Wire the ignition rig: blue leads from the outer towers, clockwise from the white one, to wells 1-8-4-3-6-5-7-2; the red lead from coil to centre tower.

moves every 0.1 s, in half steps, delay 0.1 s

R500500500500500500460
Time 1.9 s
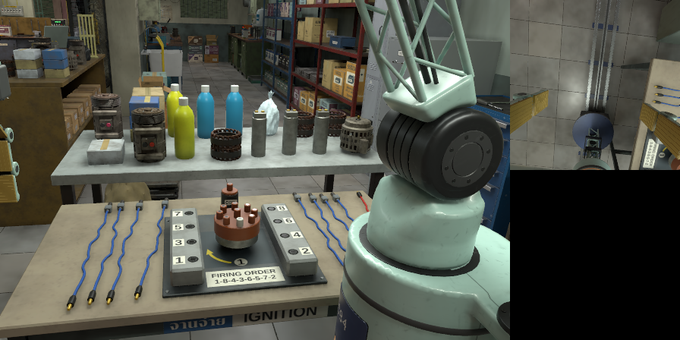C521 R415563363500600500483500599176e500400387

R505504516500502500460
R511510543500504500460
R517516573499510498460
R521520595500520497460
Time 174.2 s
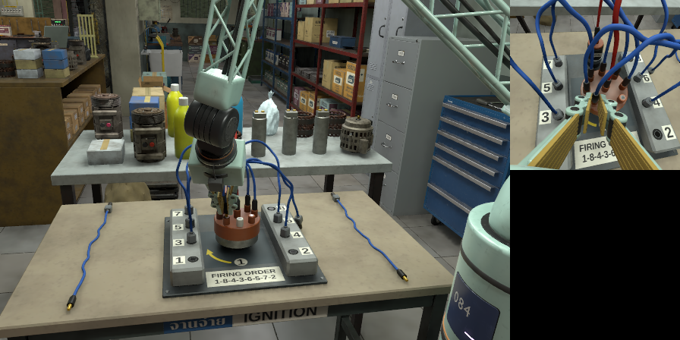C521 R484618502504581558600500492014e515436445

R500522503496500501500
R501522504
R501526504493500501500
R499530506493500501500
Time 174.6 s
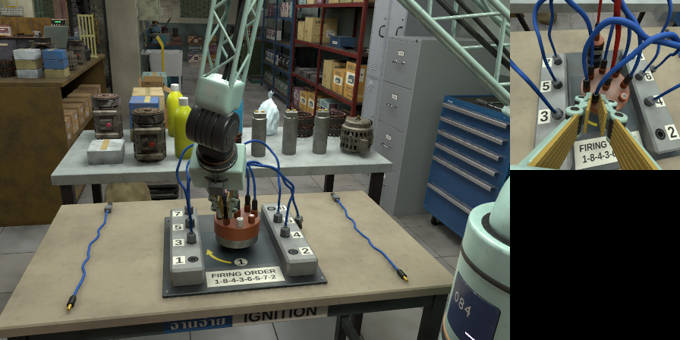C521 R484620502504582557600501492014e513438446

R501530507
R499526506
R500514503497498500500
R500502500499500498500
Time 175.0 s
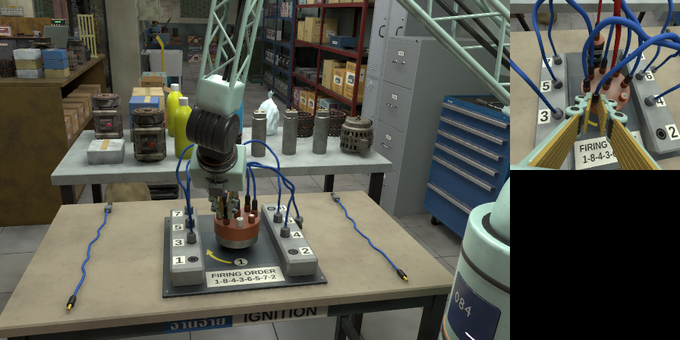C521 R484620502504582558600501492014e513438446

R500498500500500500500
hold
hold
R500498500
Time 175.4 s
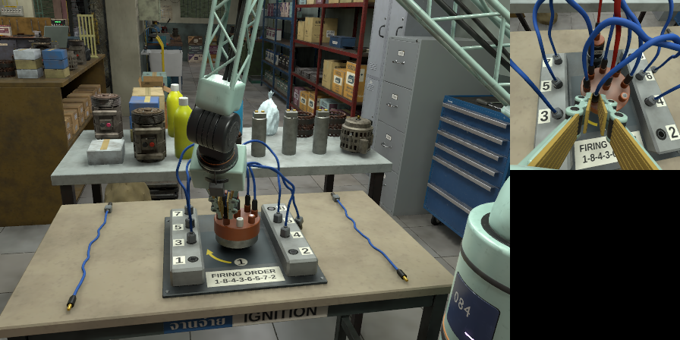C521 R484620502503582557600501493014e513438446

R500498500502500499510
hold
hold
hold
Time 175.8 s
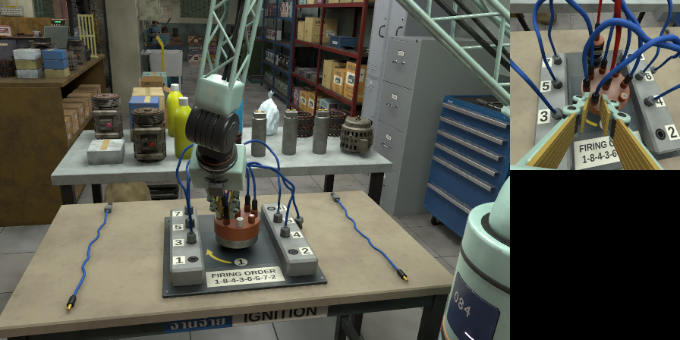C521 R484620502504582558600500492024e513438446

R500496497
R499476486
R499450473
R505420461497502500500
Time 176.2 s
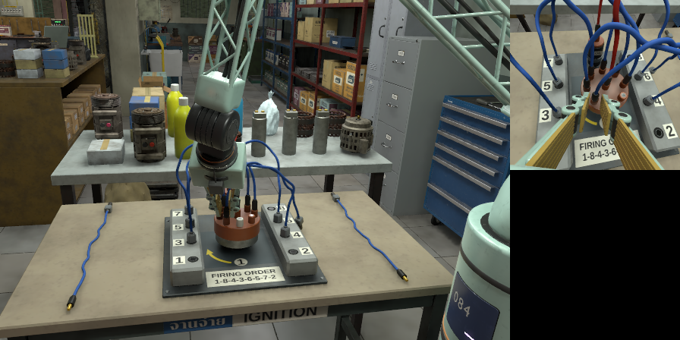C521 R483617500504581558600501493024e514437445

R518406461492504499500
R540406474481508502500
R560414489472512504500
R575428508467516506500
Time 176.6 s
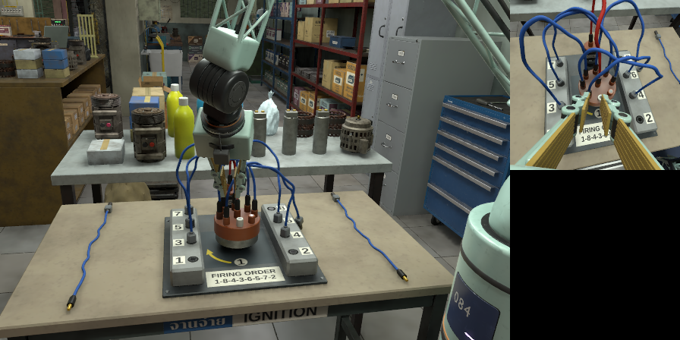C521 R489598493504586551599502489024e530421440

R583440519463516508500
R581452525465516510500
R578458528467516510500
R571464523472516509520
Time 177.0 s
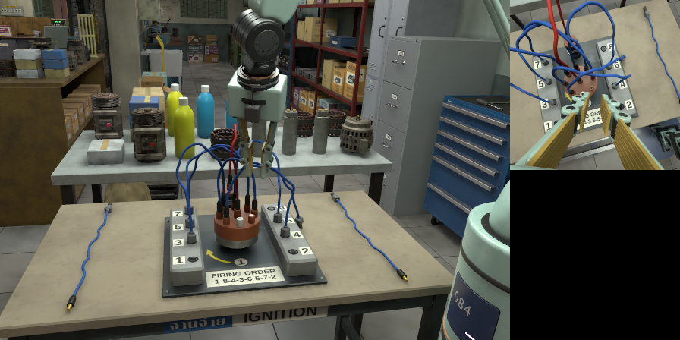C521 R505586497502596529598505479024e556404449

R570468524475514510500
R566472522476512511500
R563478525477512513500
R563488529480512513500
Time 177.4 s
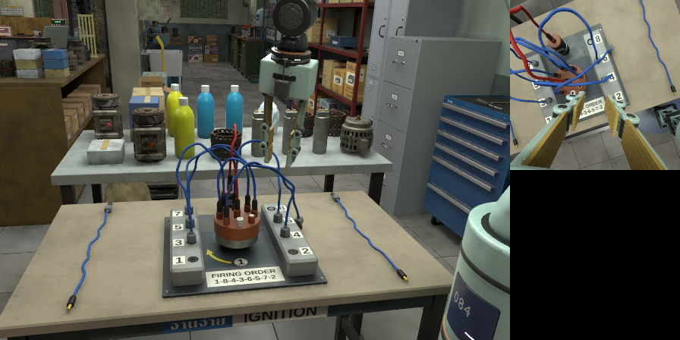C521 R519579501494599512595509469044e575397456

R563496532480512513500
R559506533483512514500
R552516533483512514500
R546526535485512514500
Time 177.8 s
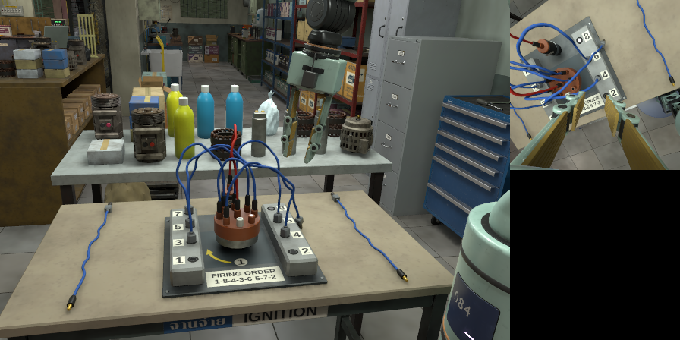C521 R532579508484599499590514459044e587394464

R542532538485512514500
R538538536485512517500
R534544537486512518500
R534550540486512518500
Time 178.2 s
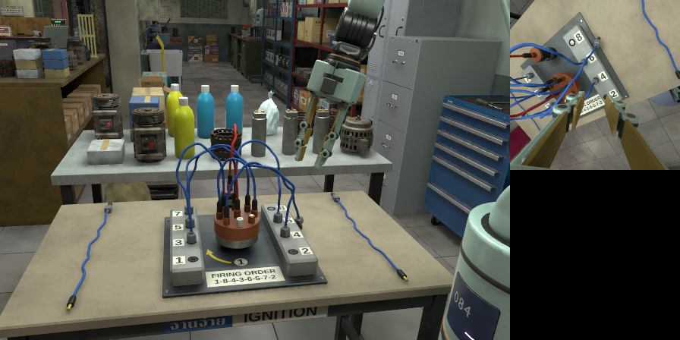C521 R540586516472595490584520449044e592398479

R535554541488514520500
R536560543489516524500
R537564544488518527500
R539564546488518527500
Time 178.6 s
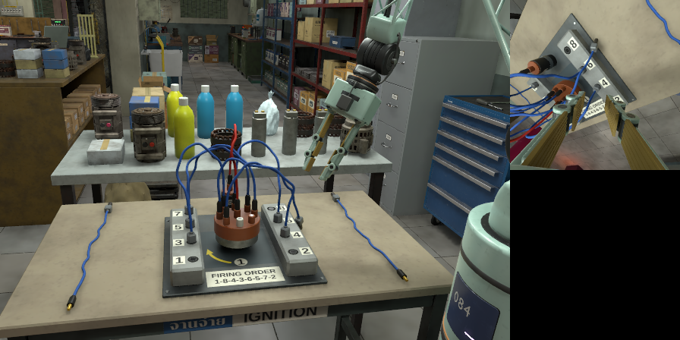C521 R547598524455588484574527439044e597409503

R539564546489520529500
R537564544491520527500
R538562542492520529500
R535562541494518528500
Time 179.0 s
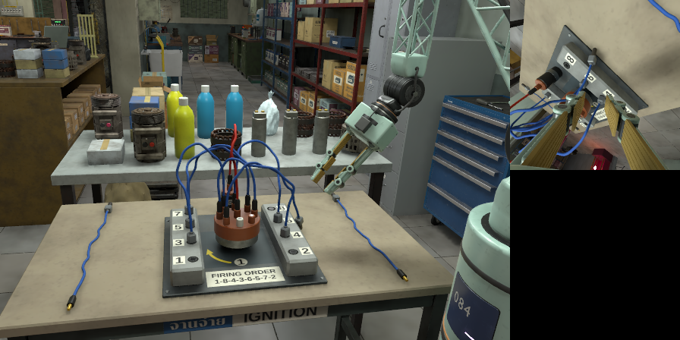C521 R555611534437576484559534427044e610427531

R532562538495518527500
R525568539496518524500
R519574541497516522500
R503570533498512517500
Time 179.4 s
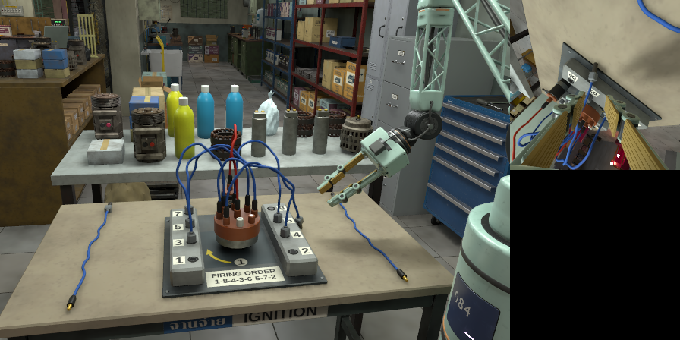C521 R561625542422562490543541419044e625452553

R479560519500508510500
R468540505
R478520502502504499500
hold
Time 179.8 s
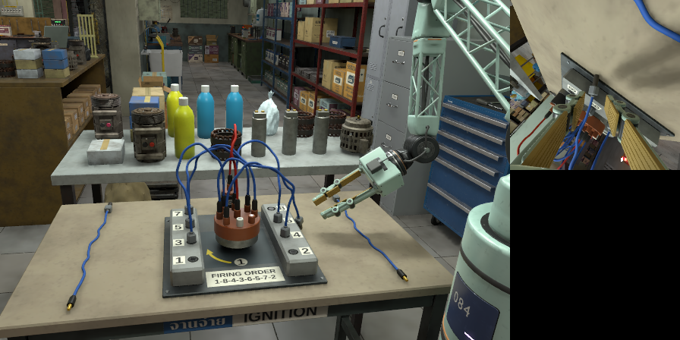C521 R558636546417556493536543417044e628471565

hold
hold
R482512496497508505496
R463526496495516509500
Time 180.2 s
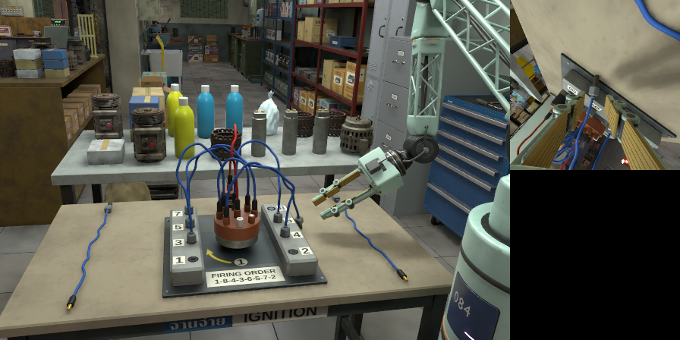C521 R558636546417556494535543417044e627471565

R448538495496518511500
R444536496497514510500
R449530497498510507500
R462522500
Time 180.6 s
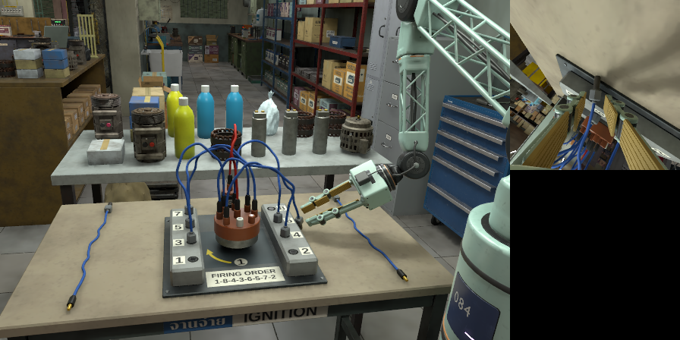C521 R547644545414551501523542412040e618484570

R480510498
hold
hold
R500498500501500502460
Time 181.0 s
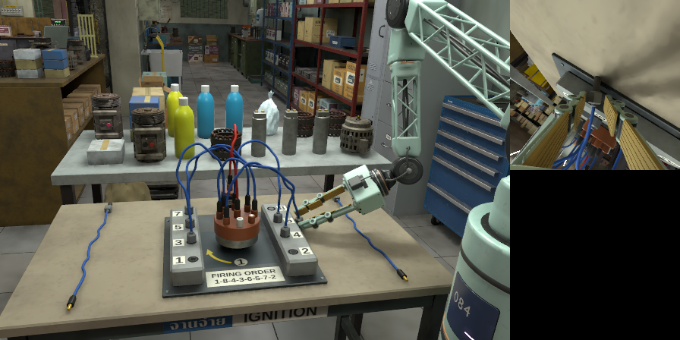C521 R543646545413550502522541412040e612489571

hold
R500500500500500500500
hold
hold
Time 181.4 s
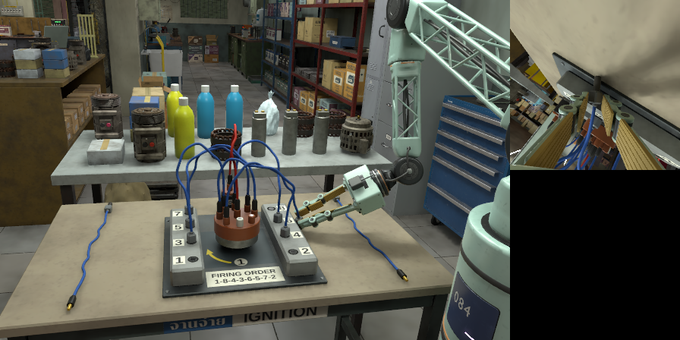C521 R543646545413549502521542412029e613489571

hold
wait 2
R513476500
R525454503498498501500
R526452510487494505500
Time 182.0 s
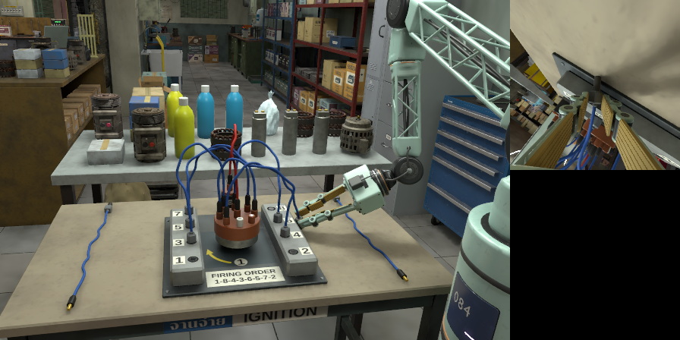C521 R544644545413549503521542412029e614488571

R511466524473488511500
R490468539467482513500
R472458545467480513500
R462452545467482510500
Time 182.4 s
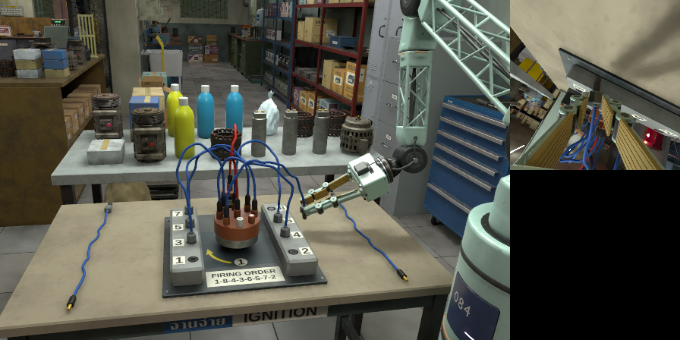C521 R546635549411544489526529408029e621481569

R462450542466484512500
R458452538466484512500
R449462532469486512500
R433486515479490509500
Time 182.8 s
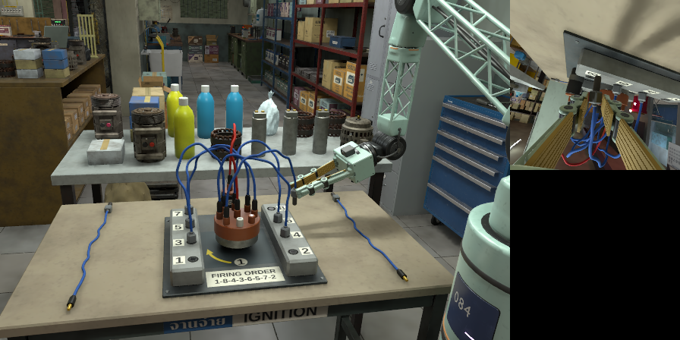C521 R539625558412534466539508408029e615480568

R422510498488498507500
R430526486
R452528484
R477518487
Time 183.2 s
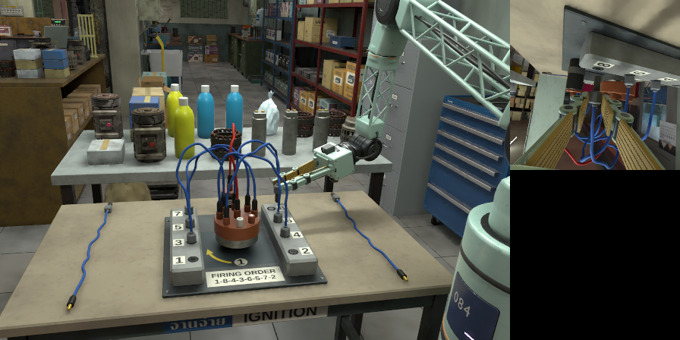C521 R524625559414527457545499411029e603488569

hold
R500500500500500500500
hold
hold
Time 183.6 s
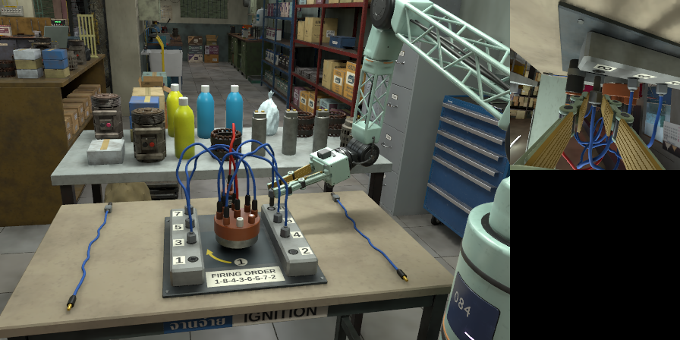C521 R522628558413526459543499410029e601490570

R499502498
R499508498500502503500
R500514497
R500518500
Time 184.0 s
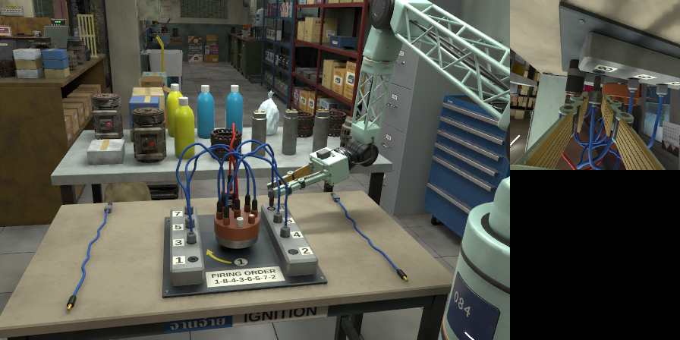C521 R521628558413526458543500410029e600491570

R500520500498500501500
R500522500
R500522500
R499522498
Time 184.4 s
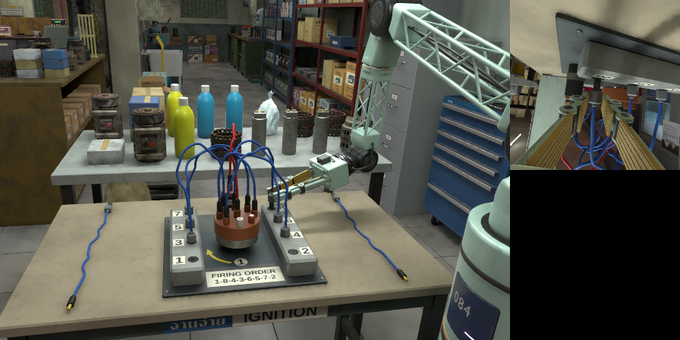C521 R522632558413524458543499410029e600496571

R499524498
R498526497502500496500
R496526498504500492500
R495530497
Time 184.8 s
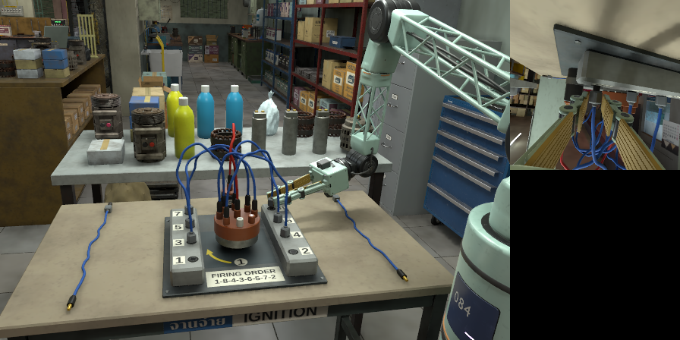C521 R522636558412524458543500410029e600500573

R496530498502500493500
R496526498
R496518498
R499508498502500496500
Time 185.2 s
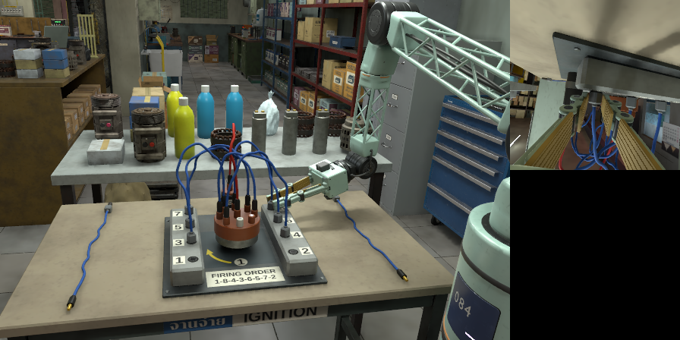C521 R522638558413525458543500410029e600501573

R500500500499500498500
R500498500
R499498498500500500500
hold
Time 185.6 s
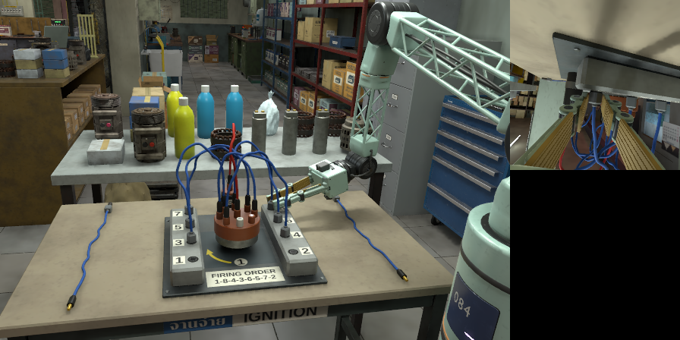C521 R522638558413525458543499410029e600501573

hold
R500498500498500501510
hold
hold
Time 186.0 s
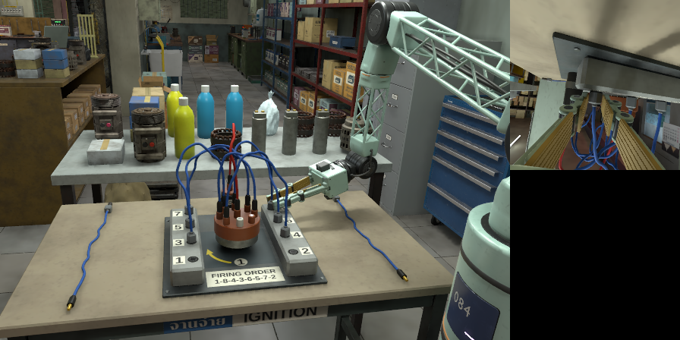C521 R522638558413525458543500410029e600501573

hold
R504498502
R520490510
R542478518
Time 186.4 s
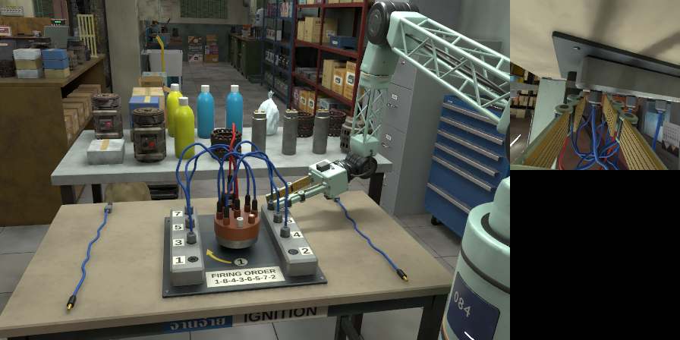C521 R522638558412524458543500410039e600501573

R570468524500496500500
R589464519502492499500
R594474500502482496500
R590486475504472492500
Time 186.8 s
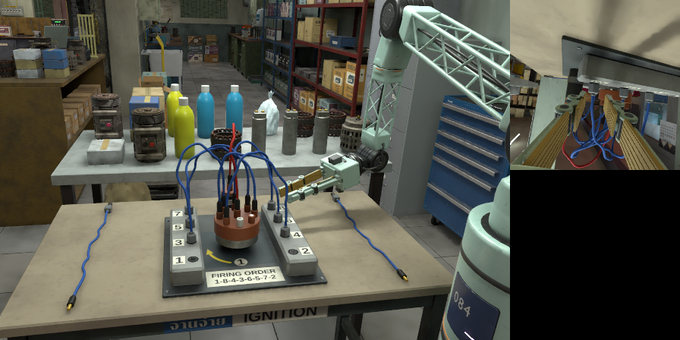C521 R535632562413525457544500410039e612496573

R574500455505464491500
R564508439505460491500
R554514430505458491500
R550516428507458492486
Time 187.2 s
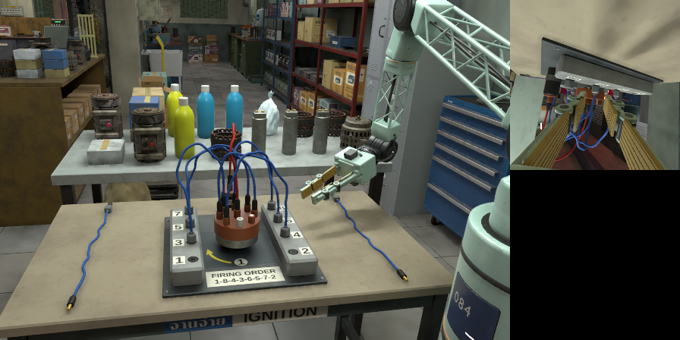C521 R551631554425531441562500421039e618491573

R550512428507458492500
R553510428508458491500
R553506428509458493500
R554504427509458493500
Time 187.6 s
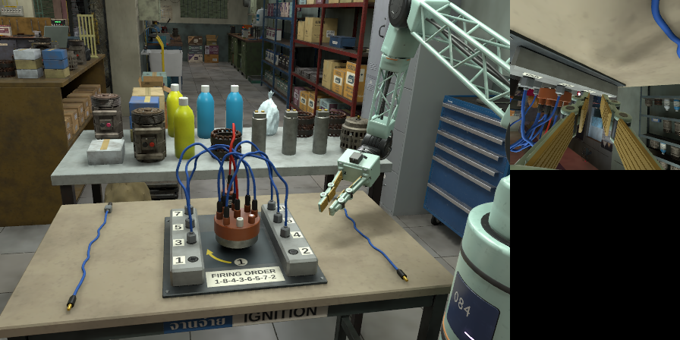C521 R562633539444538426580501440025e613488571

R557504430509458493500
R558498432509458493500
R558496432511458494500
R560496430511458494500
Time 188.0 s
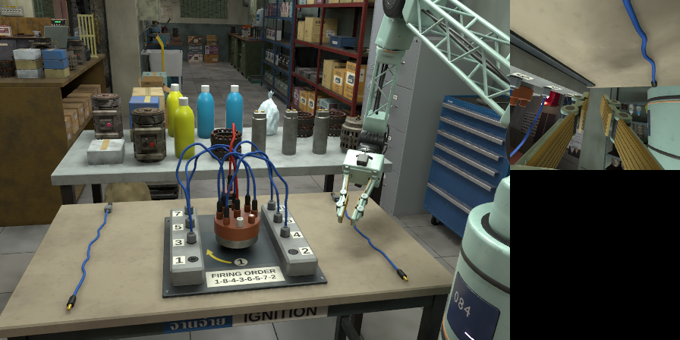C521 R574634525466545417593501463025e607481567

R560496430509458495500
R560496430509458495500
R560498430510458497500
R561500429510458497500
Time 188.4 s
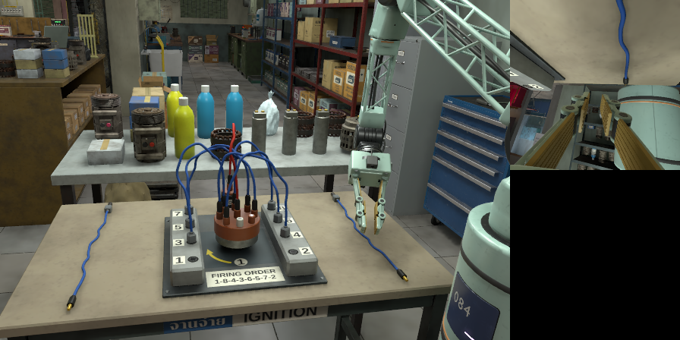C521 R587633510489551415599501489025e600473562

R563512428510462497500
R560522430509466498500
R541538452506476498500
R520548477
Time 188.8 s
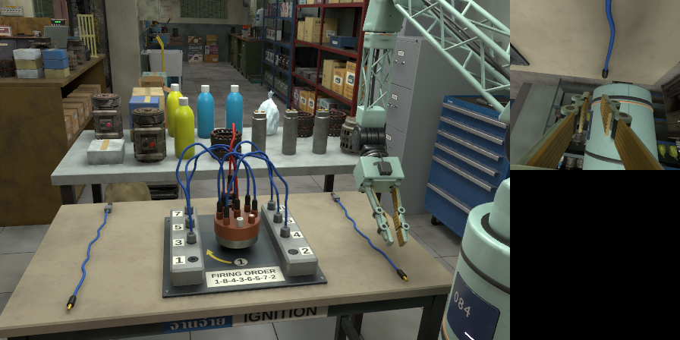C521 R599635495510557418599501513025e593469558

R505536493
R503514498
R500502500503498500500
R500500500
